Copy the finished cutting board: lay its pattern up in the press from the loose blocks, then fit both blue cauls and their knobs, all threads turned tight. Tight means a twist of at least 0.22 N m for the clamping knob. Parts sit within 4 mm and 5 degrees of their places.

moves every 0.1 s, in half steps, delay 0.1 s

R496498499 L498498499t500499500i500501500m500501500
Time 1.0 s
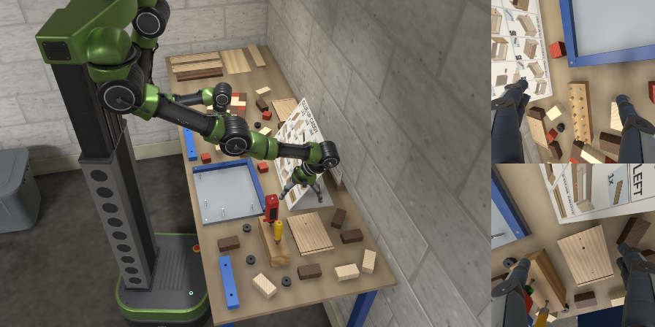C544 R553800517500600500600500497126t500425646i512574647m488574647e490714506 L488799604548588499412548502126t500575645i512426647m488426647e391751607

L505506509501508496500t500497501i500503501m500503501
L516516525502520491500t500487504i500510503m500510503
L508534550505536497500t500492500i500508500m500508500
L487550574511552512500t500495500i500501500m500501500
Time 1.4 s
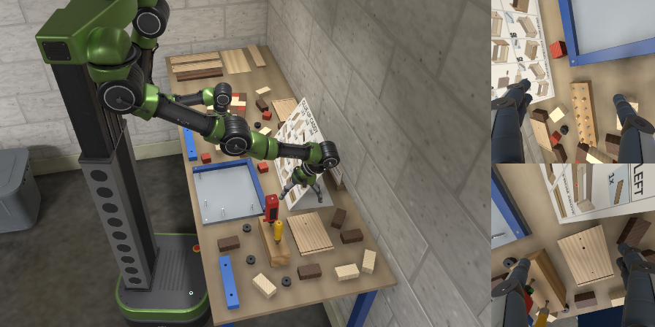C544 R553800517500600500600500497126t500425646i512574647m488574647e490714506 L490801607550586495414550509119t500568648i512432648m488432648e391751606

L459556590514566527500t500495501i500504501m500504501
L437548598516574538500t500501499i500501499m500501499
L426532605520582542500t500493499i500509499m500509499
L424516611524588540500t500494498i500507498m500507498
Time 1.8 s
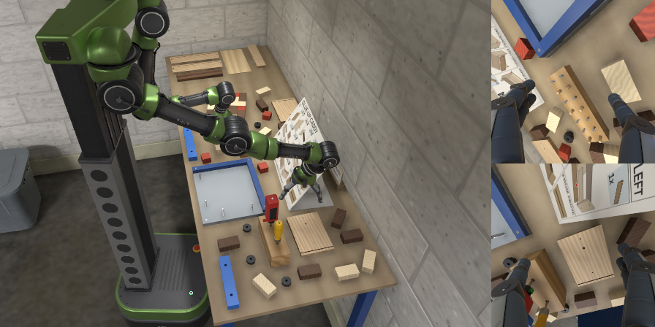C544 R553800517500600500600500497126t500425646i512574647m488574647e490714506 L483811623532594485419535547111t500564647i512436648m488436648e395752601

L429504617529592534500t500492499i500509499m500509499
L435500619534594528500t500491499i500510499m500510499
L446508603532582521500t500490500i500511500m500511500
L460520575526560513500t500489500i500512500m500512500
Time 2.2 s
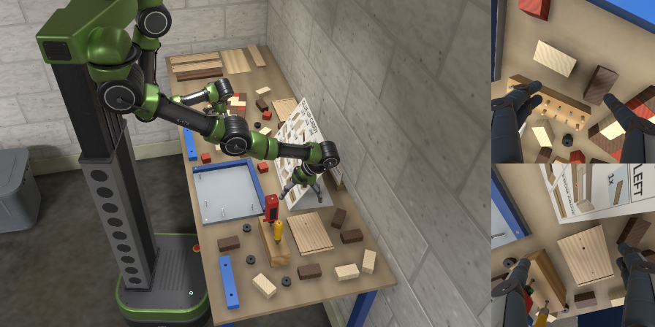C544 R553800517500600500600500497126t500425646i512574647m488574647e490714506 L470812644505599491455510588089t500553646i512448646m488448646e397752598

L476522542518536507500t500489500i500512500m500512500
L489514520t500489500i500511500m500511500
L498504506t500495499i500504500m500504500
Lt500485498i500512499m500512499
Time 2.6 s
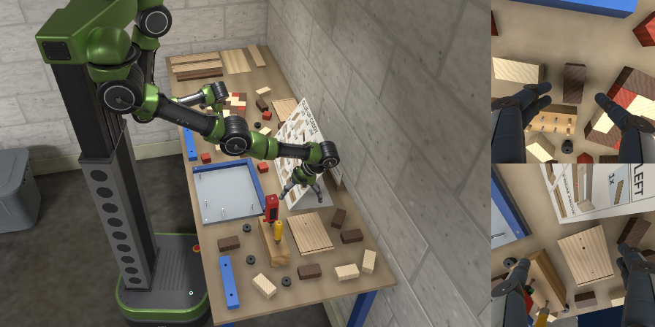C544 R553800517500600500600500497126t500425646i512574647m488574647e490714506 L466816652500600500475500597062t500540646i512461647m488461647e395751595

Lt500497500i500503500m500503500
Lt500488498i500510499m500510499
Lt500504500i500497500m500497500
hold
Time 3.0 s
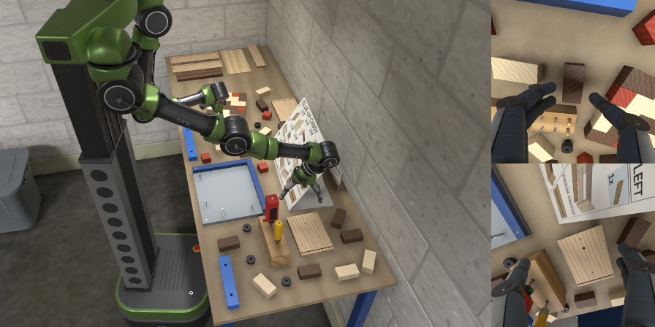C544 R553800517500600500600500497126t500425646i512574647m488574647e490714506 L466816652500600500475500597045t500531644i512469646m488469646e394751595

Lt500507501
hold
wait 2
L496498499
hold
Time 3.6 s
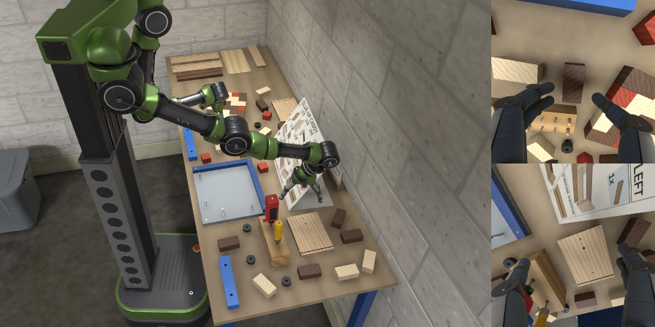C544 R553800517500600500600500497126t500425646i512574647m488574647e490714506 L466816652500600500474500597056t500537645i512464646m488464646e394751595

hold
hold
L499526502t500496500i500504500m500504500
L500550503t500494499
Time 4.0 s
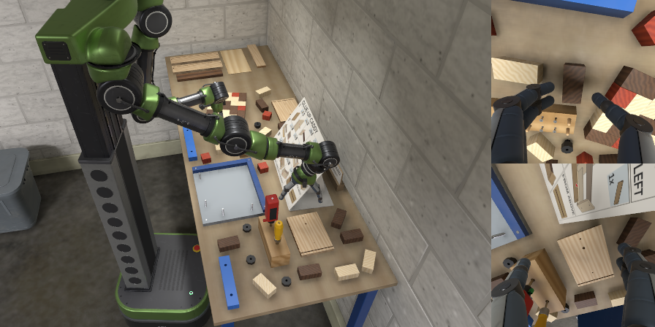C544 R553800517500600500600500497126t500425646i512574647m488574647e490714506 L466816652500600500474500597056t500537645i512464646m488464646e394751595

L500562503t500497500i500503500m500503500
L500552500498500499500t500496500i500504500m500504500
L498534499t500496500i500504500m500504500
L496518499t500496500i500504500m500504500
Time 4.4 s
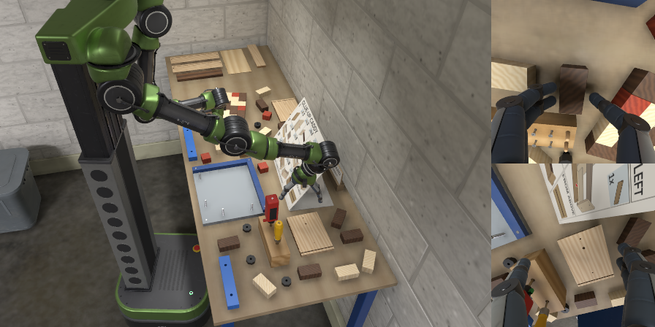C544 R553800517500600500600500497126t500425646i512574647m488574647e490714506 L467825652500600500474500597048t500533645i512468646m488468646e396752596

Lt500496500i500504500m500504500
Lt500496500i500504500m500504500
L498498499t500498500i500502500m500502500
L500492500t500490497i500507498m500507498
